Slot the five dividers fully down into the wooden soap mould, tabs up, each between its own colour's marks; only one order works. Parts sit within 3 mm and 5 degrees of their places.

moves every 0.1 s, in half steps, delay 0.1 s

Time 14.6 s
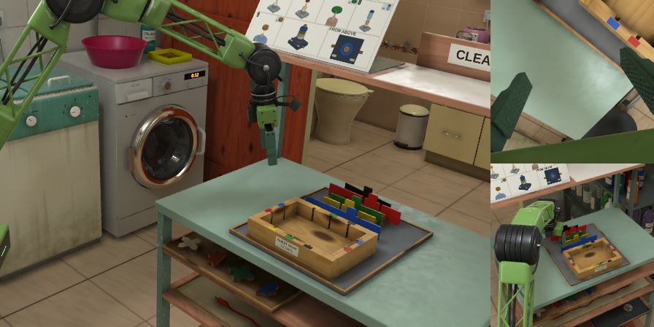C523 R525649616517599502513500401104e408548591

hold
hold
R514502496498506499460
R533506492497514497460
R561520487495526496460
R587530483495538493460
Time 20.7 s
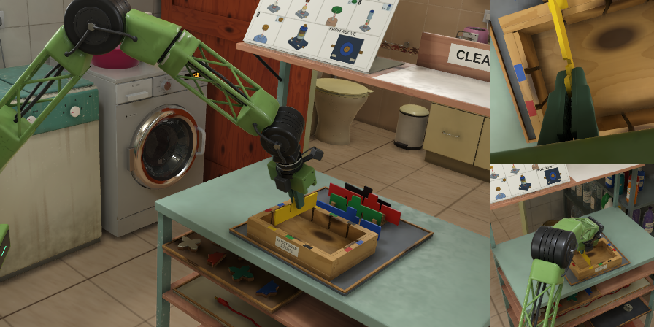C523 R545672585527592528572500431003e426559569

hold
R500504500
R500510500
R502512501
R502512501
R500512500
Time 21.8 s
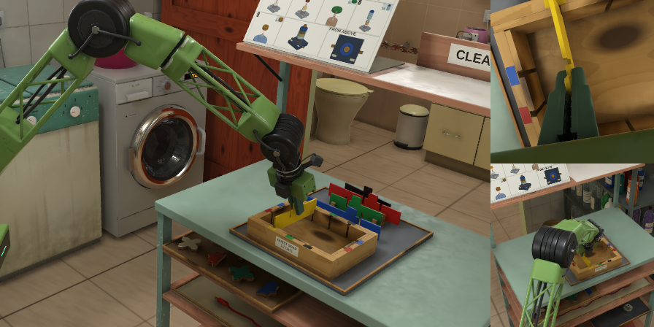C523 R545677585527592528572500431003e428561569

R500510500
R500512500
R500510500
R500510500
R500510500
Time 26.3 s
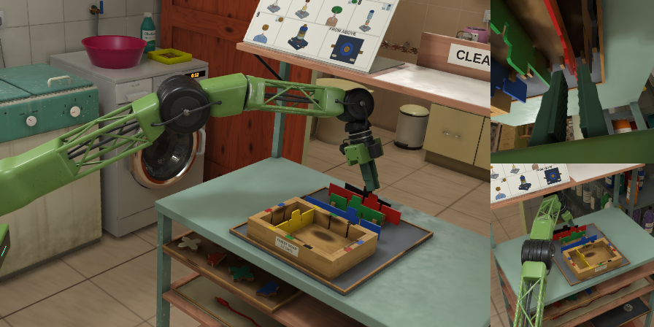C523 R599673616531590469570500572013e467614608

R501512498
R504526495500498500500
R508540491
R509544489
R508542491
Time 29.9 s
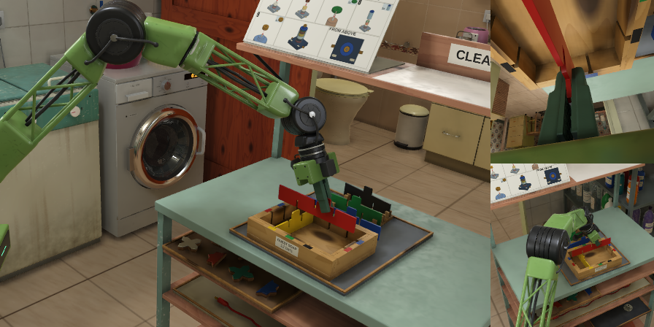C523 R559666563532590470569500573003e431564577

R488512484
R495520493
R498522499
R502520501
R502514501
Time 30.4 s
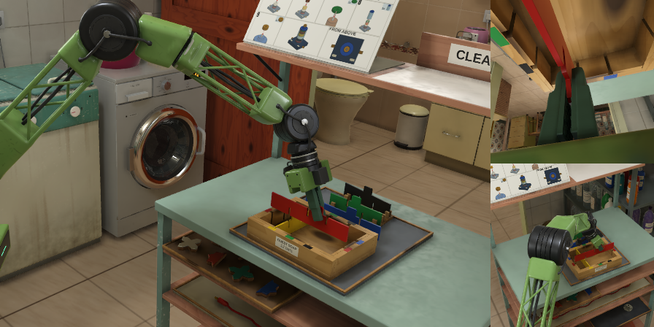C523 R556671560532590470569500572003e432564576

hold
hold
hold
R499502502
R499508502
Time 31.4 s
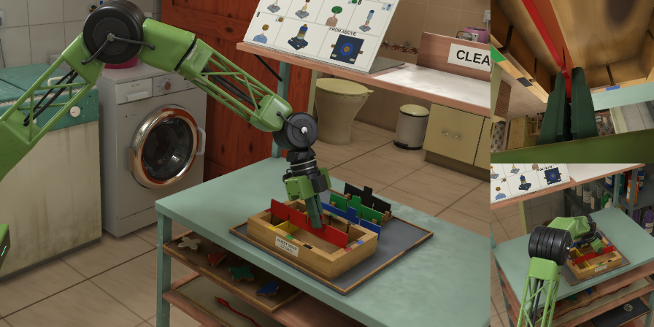C523 R556675561532590470569500572003e433565576

R500510500
R500512500
R500510500
R500510500
R500510500
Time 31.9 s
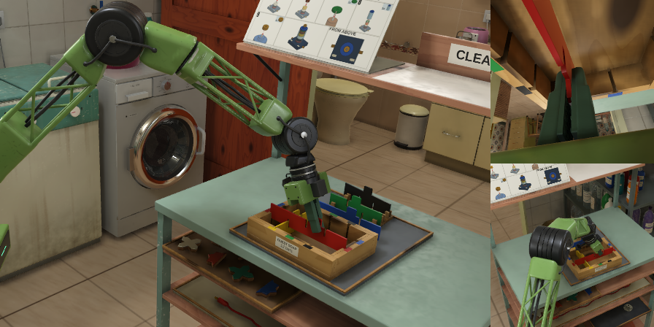C523 R556678561532590470569500572003e434566576

R500512500
R500512500
R500512500
R500512500
R500512500
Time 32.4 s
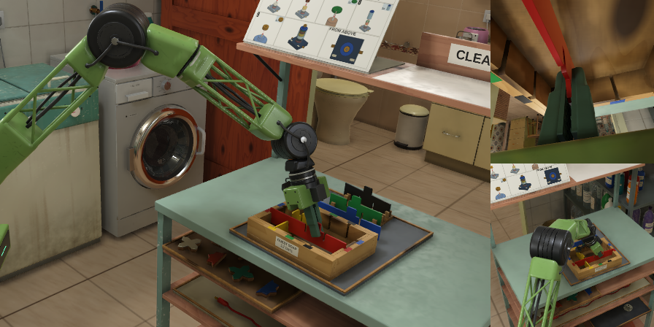C523 R556681561532590470569500572003e435568576

R500510500
R500510500
R500510500
R499508502
R500500500
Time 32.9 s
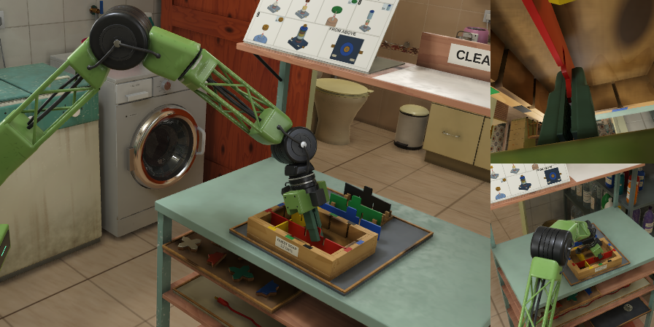C523 R556684561532590470569500572003e436568576

hold
hold
hold
hold
hold
R500500500500500500510
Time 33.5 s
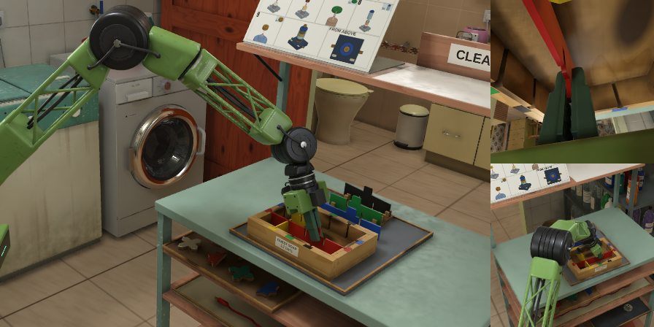C523 R556684561532590470569500572003e436568576

R500500500500502500509
hold
hold
hold
R500492500
R500478500
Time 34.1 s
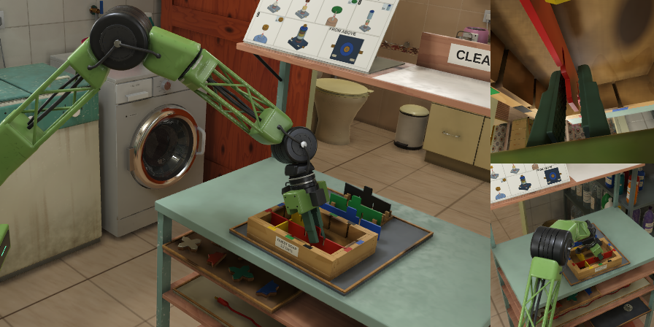C523 R556684561531590469570500572015e436568576

R500460500
R500446500
R500446503
R502456504
R510474516
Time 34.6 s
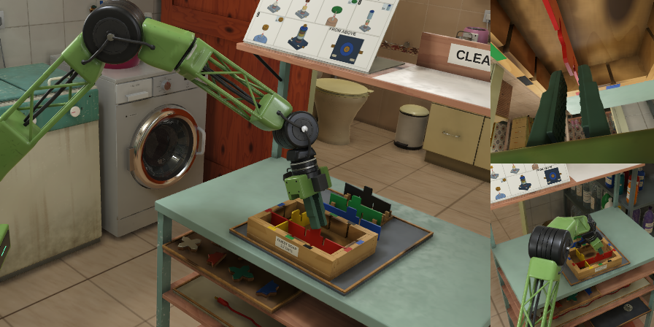C523 R556672561531590469570500572015e432564576

R522490532500498500500
R535502554
R545502573
R554500590500498500500
R561500598
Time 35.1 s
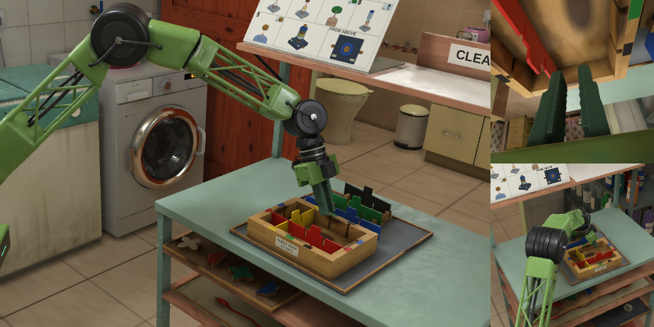C523 R563669572531590470569500572015e436569582

R564500600501498498500
R562502602501496498500
R558504592
R551506584
R540510567
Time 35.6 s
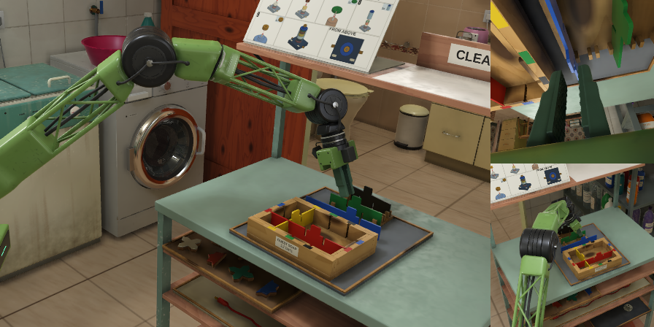C523 R579670599532590471567500574015e449584596

R530516547
R519514527
R509512514500498500500
hold
R498502499
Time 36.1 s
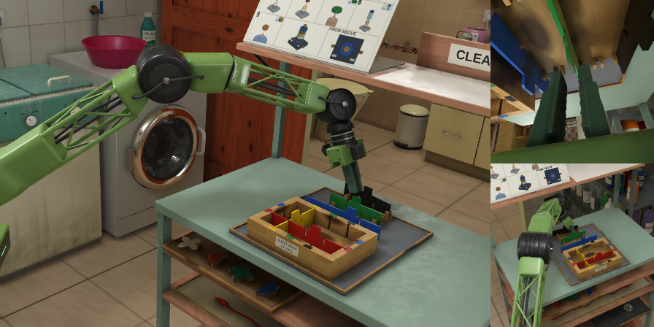C523 R587673611532590471567500574015e456594603

hold
R500500500
hold
R501508498
R504518495
R508534494
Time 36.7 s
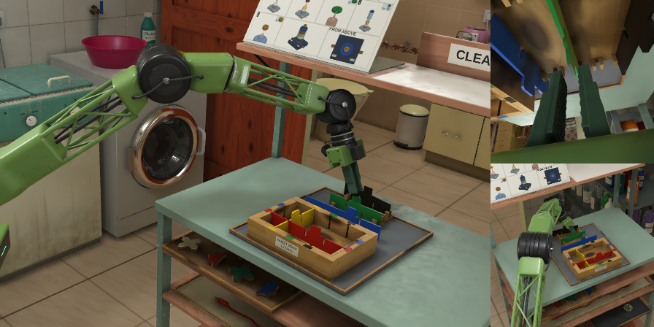C523 R587674611532590471567500575015e456594603

R511546491
R511546491
R508536494
R504518498
R501508498
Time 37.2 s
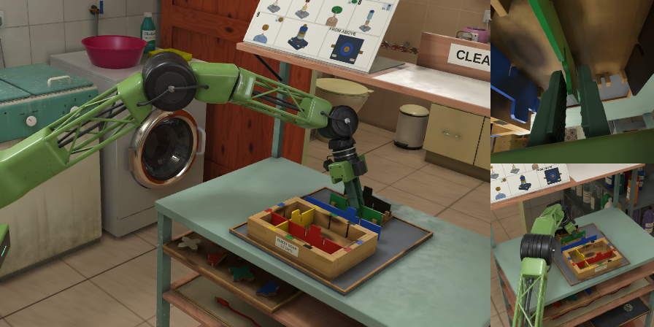C523 R589685609532590471567500575015e459599603

hold
R500500500500500500485
hold
hold
hold
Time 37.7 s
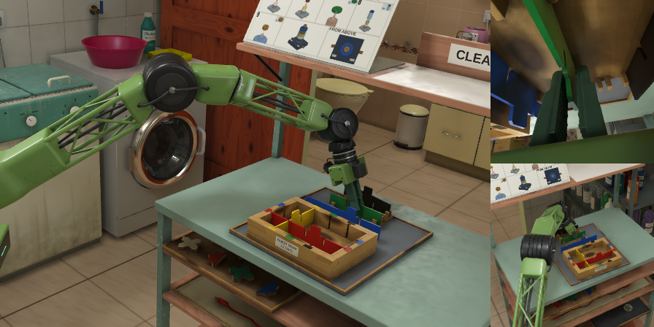C523 R589685608532590471567500575007e459599603

hold
hold
hold
hold
R500486500
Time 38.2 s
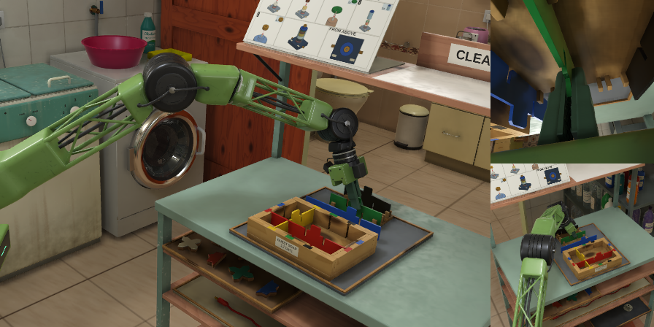C523 R589685608532590471567500575003e459599603

R500468500
R500446500
R498436499
R491434489500510500500
R481444479500522500500
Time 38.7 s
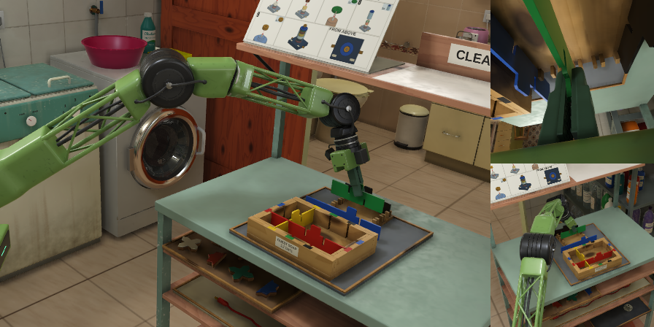C523 R588671608532590470569500573003e457596602

R465468461500542500500
R449486445498560499500
R436494431500576500500
R425498422499586502500
R416502417499594502500
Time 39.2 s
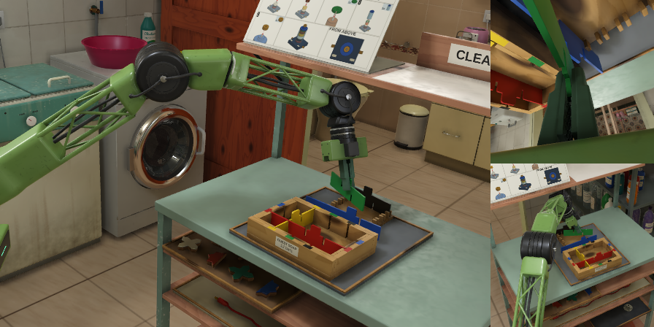C523 R574666592511590458598499522003e455592597

R414502420500600503500
R417500422500596503500
R426502430500586503500
R438506446500572500500
R453512459500556500500
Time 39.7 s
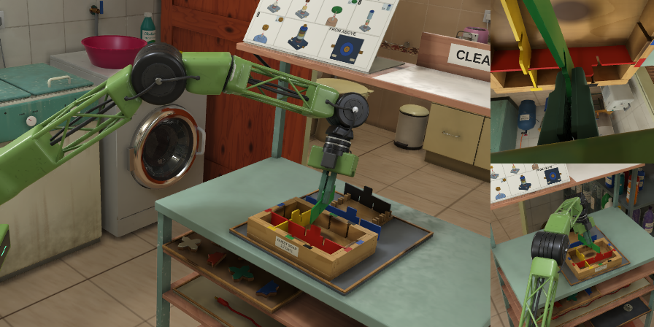C523 R553667573476590464583499444003e455589585

R473518476500534503500
R488522490500514503500
R497520497500504500500
R498512499
R500508500
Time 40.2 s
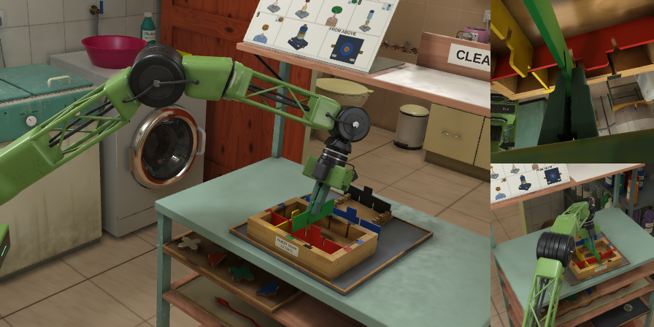C523 R549671570470590468572499431003e456590582

hold
hold
hold
R500504500
R500508500
R500512500
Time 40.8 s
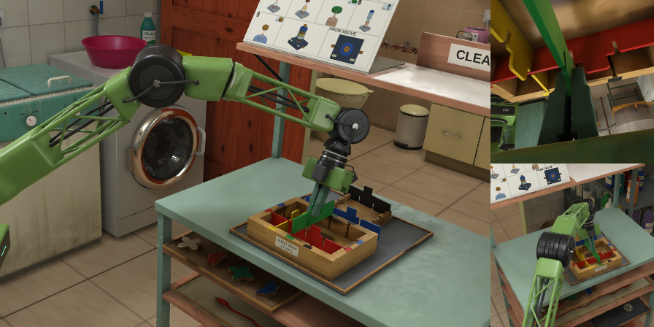C523 R549672570470590468572499431003e456590582

R500512500
R500512500
R500510500
R501510498
R500510500
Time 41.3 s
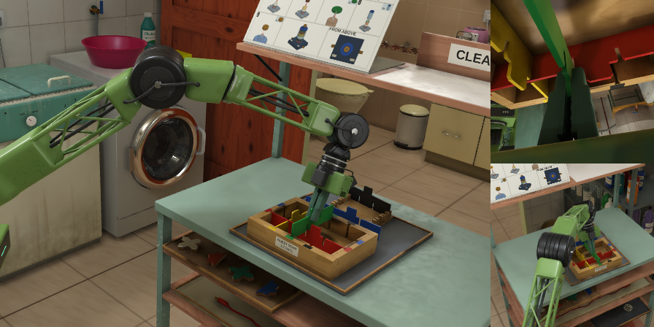C523 R549676570470590468572499431003e456591582

R500512500
R500512500
R500512500
R500510500
R500510500
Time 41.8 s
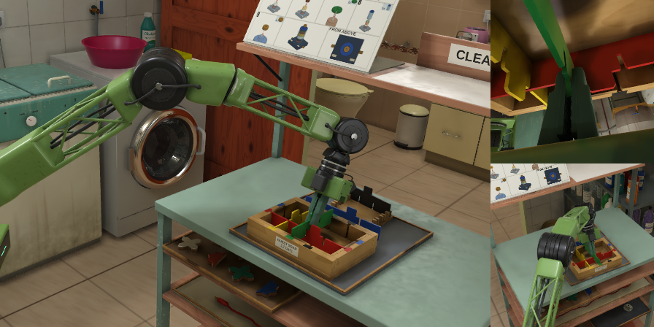C523 R549679570470590468573500431003e457592582

R500512500
R500512500
R500510500
R500510500
R500510500
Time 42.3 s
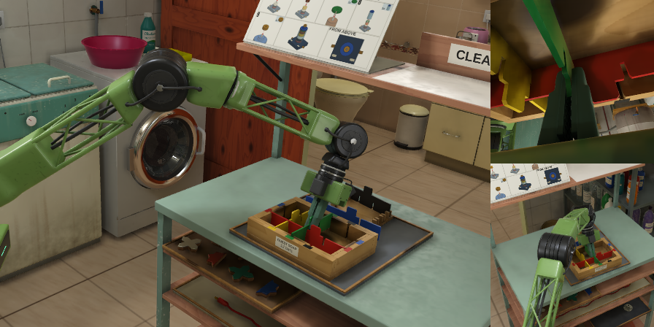C523 R549682570470590468573500431003e457593582

R500510500
R500510500
hold
hold
R500500500
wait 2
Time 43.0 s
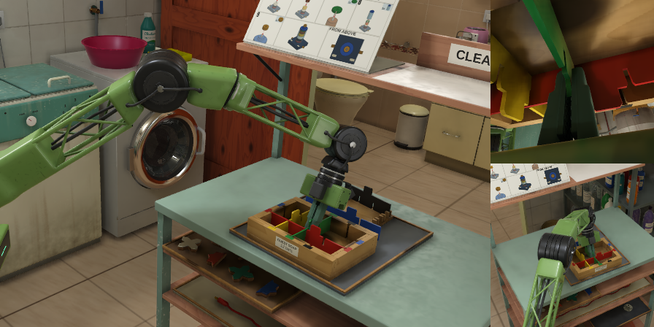C523 R549683570470590468573500431003e458593582

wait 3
R500502500500500500510
R500502500500500500509
hold
hold
R502496501500504497500
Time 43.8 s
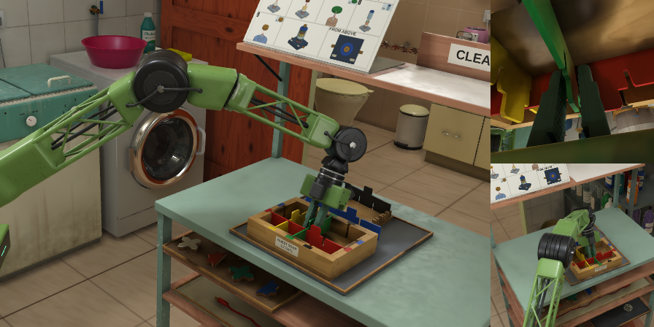C523 R549684570470590468572500431015e458593582

R510492506497512492500
R519486514494522482500
R533480526492540469500
R542470534490554457500
R549474538492560451500
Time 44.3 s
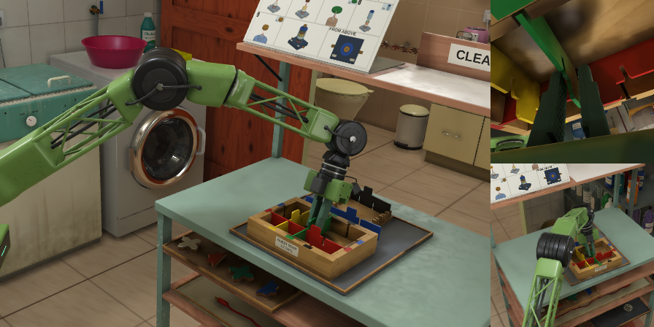C523 R553681573477592469558487419015e457592583

R552474540495562451500
R552478540499562452500
R552482540504562450500
R552484540506566447500
R554492539508568446500
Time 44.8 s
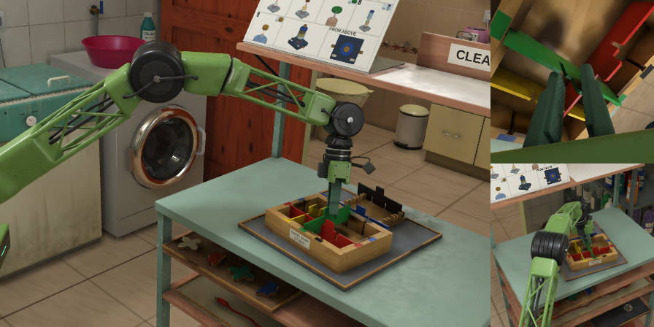C523 R568674584503596473491473404019e454588588

R554504539510570445494
R552512537510568445500
R552514532512562444500
R542514518511550448500
R529516506503534460500
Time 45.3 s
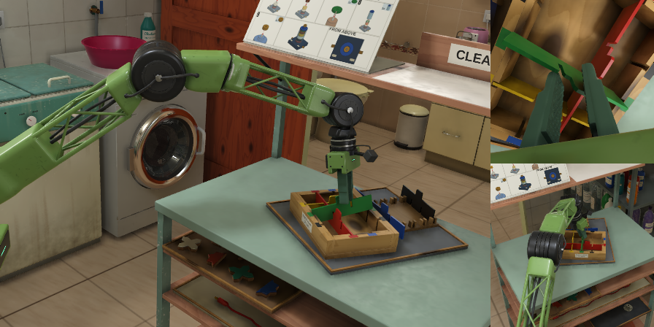C523 R578671593518596477444491418023e454589591

R520516499
hold
R514510493493514475500
R512508495
hold
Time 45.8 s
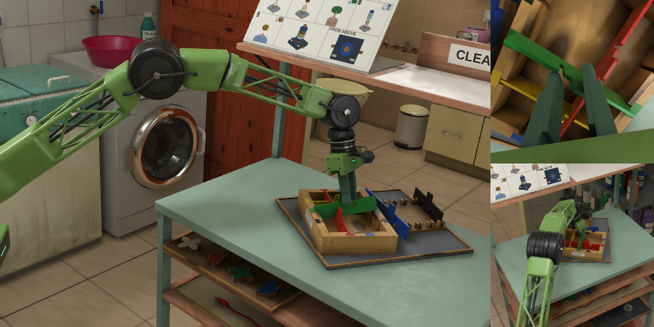C523 R579672594522595479439497421021e453588591

R512508495494514479490
R511508496494510482500
R511508496495504485500
R508506497496494489500
R507506498497486495500
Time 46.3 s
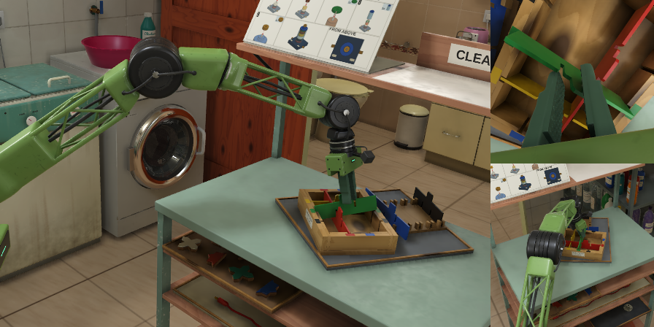C523 R579672594524595481443498418019e452587590

R504504501498476499491
R503502503500470503491
R500498503500466503492
R497496503500464503493
R495496503502464504494
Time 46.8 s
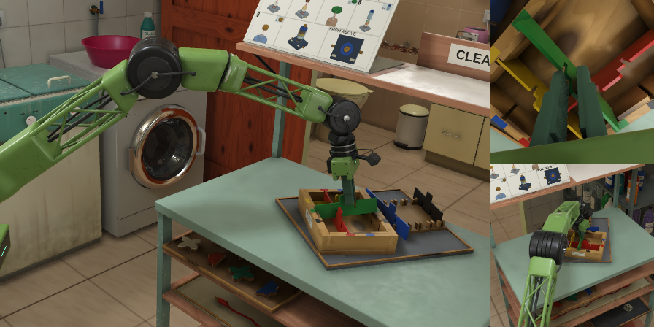C523 R580674595525597492472499404010e452586587

R495496503500464506495
R495496503500466506500
R495498503500470506500
R493498502500474506500
R495498503502480504500
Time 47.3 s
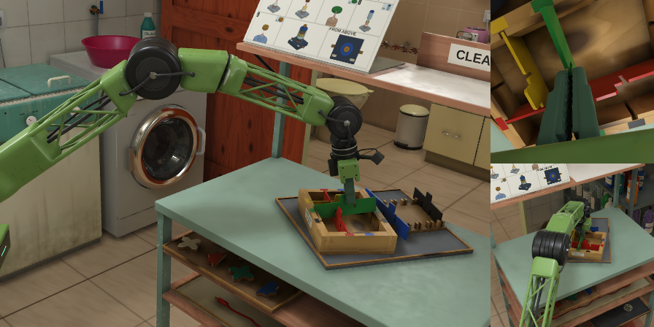C523 R580674596523597500505499400004e453587584

R493498502502486504500
R494500500502492504500
hold
hold
hold
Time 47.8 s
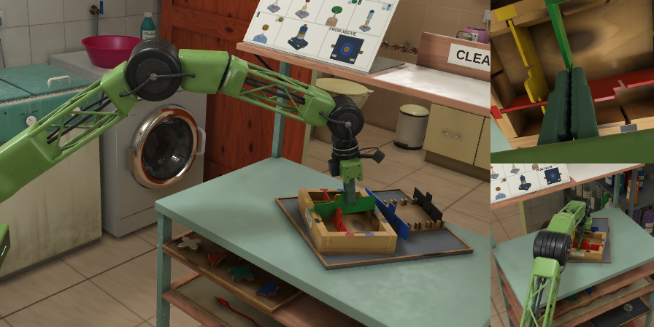C523 R580673596522597504513501401003e453587584

R497500500499500504500
R500500500498500509500
R502500501498500514500
R502502501498500517500
R500502500497500519500
R500504500497500516500
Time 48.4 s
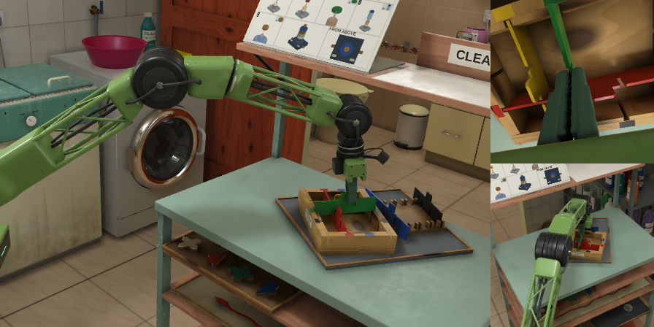C523 R580673596512599502513501401003e459595585

R502504501498500511500
R500504500499500507500
R500510500
R500512500
R500510500
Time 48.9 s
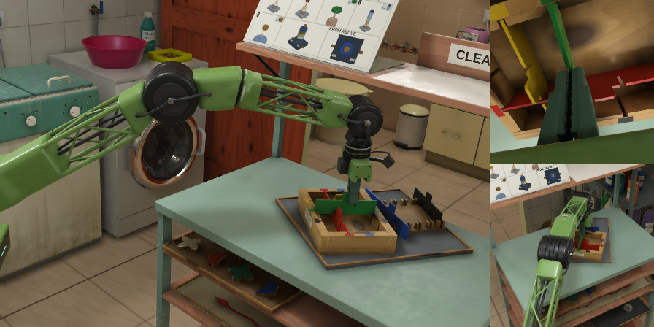C523 R580675597504600501513500401003e463600585

R500512500
R500512500
R500512500
R500512500
R500510500
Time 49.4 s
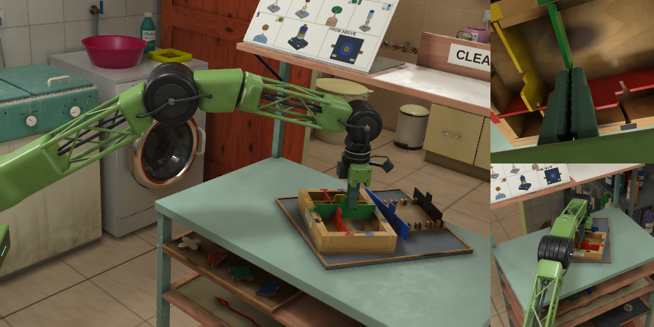C523 R580678597504600501513500401003e463601585

R500510500
R500510500
R500512500
R500512500
R500510500
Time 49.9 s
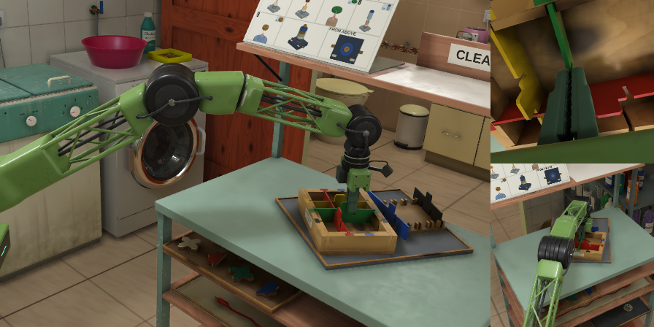C523 R580681597504600501513500401003e463601585

R500508500
R500508500
hold
hold
R500500500500500500500
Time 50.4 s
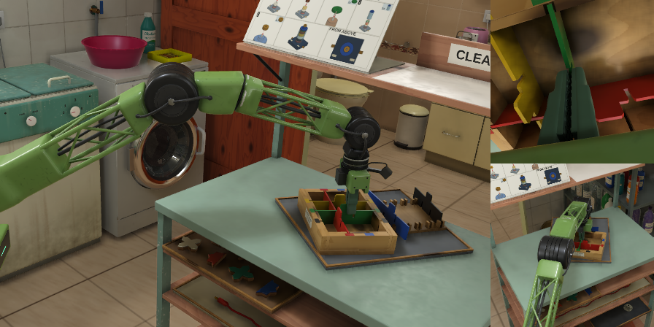C523 R580682597505600501513500401003e463601585

hold
hold
hold
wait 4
R500500500500500500509
hold
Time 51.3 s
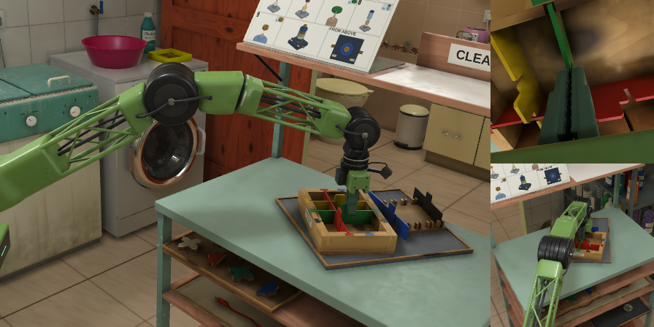C523 R580682597505600501513500401003e463601585

hold
hold
hold
R500490500500500503500
R500478500
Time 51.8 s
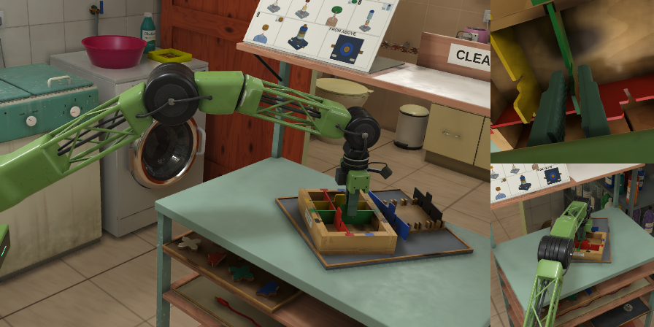C523 R580682597505600501513500401015e463601585

R497466500
R494456500498506499500
R489460501496520499500
R482470503494536500521
R472484505491552498500
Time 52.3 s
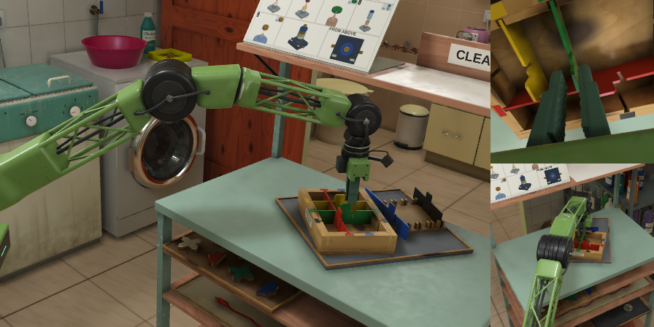C523 R578672597504600499502499400015e460597586

R464494505488564495500
R459498504487568494500
R460498503488568492500
R461500506488568492500
R461500506488568490500
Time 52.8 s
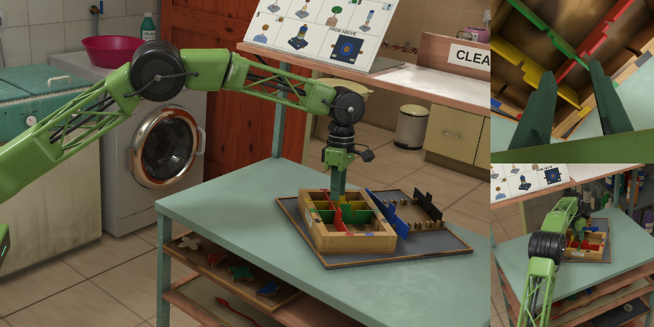C523 R568670598505599485444491417036e452586591

R464500505488568487500
R461498506488566484500
R462504504488564484500
R465508504488560484500
R472510505491548486500
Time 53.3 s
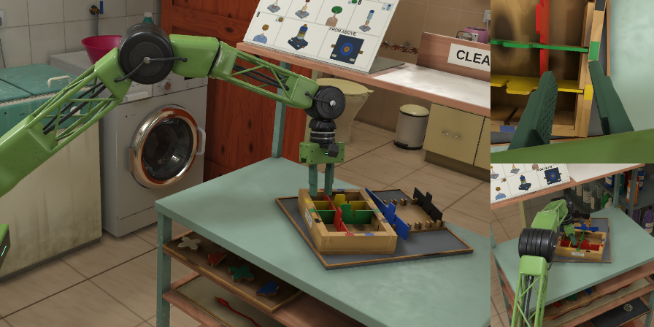C523 R558671599505596471406495467036e445579597

R480514504494532489500
R492514501497516495500
R497510500
hold
hold
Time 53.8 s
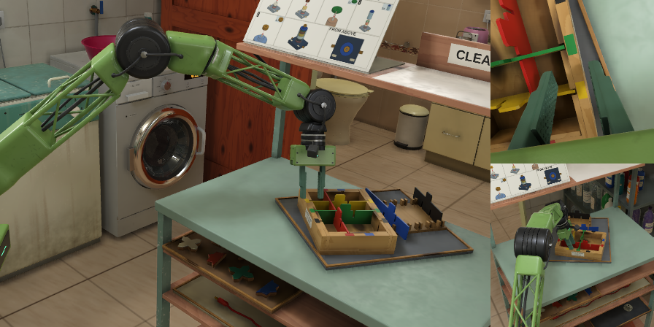C523 R554674600505594466401500487036e444579598

hold
R500512497
R501524496
R502538491
R501544490
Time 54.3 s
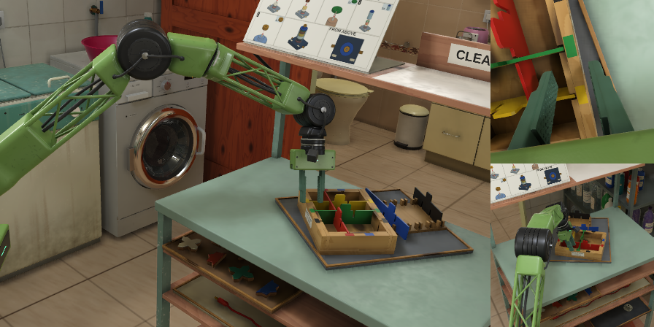C523 R554679599505594466401500487036e445580598

R501540490
R501528493
R500514497
hold
R500500500
